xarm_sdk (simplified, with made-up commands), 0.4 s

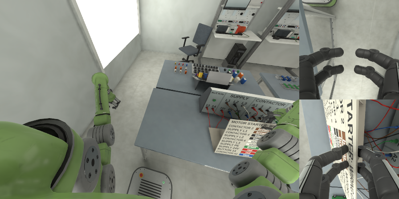R 530 -594 1102, -1 -1 -100, 99 11 -2, 0, tips 18 -7 144, 18 5 146, -18 6 146, -18 -8 145. L 468 402 1055, 0 0 -100, 0 100 0, 20, tips 18 18 130, 18 -18 131, -18 -17 130, -18 18 130. Base. Head 14 50. Camera 108 21 1667, 62 16 -77, 25 -97 0
right.set_servo_cartesian([530.1, -594.0, 1101.9, -179.1, 0.7, 96.2])
right.set_gripper_position(0)
right.move_thumb(18.5, -6.9, 143.9)
right.move_index(18.4, 5.2, 146.1)
right.move_middle(-18.4, 5.9, 145.9)
right.move_ring(-18.4, -7.8, 144.7)
left.set_servo_cartesian([468.5, 402.2, 1054.8, -179.8, 0.0, 179.7])
left.set_gripper_position(132)
left.move_thumb(18.0, 18.0, 130.5)
left.move_index(18.4, -17.6, 130.9)
left.move_middle(-18.4, -17.4, 130.2)
left.move_ring(-18.4, 17.7, 130.2)
base.move(0.0, 0.0, 0.0)
head.move(14.5, 50.2)

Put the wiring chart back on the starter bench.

right.set_servo_cartesian([530.0, -592.3, 1099.0, -179.6, 0.4, 96.3])
right.move_thumb(18.5, -1.8, 141.7)
right.move_index(18.4, -7.8, 138.1)
right.move_middle(-18.4, -6.6, 138.3)
right.move_ring(-18.4, 1.2, 141.2)
left.set_servo_cartesian([468.8, 401.4, 1055.2, -180.0, 0.0, 179.7])
left.set_gripper_position(133)
left.move_thumb(18.0, 18.3, 130.5)
left.move_index(18.4, -18.3, 130.3)
left.move_middle(-18.4, -18.1, 130.2)
left.move_ring(-18.4, 18.2, 130.1)
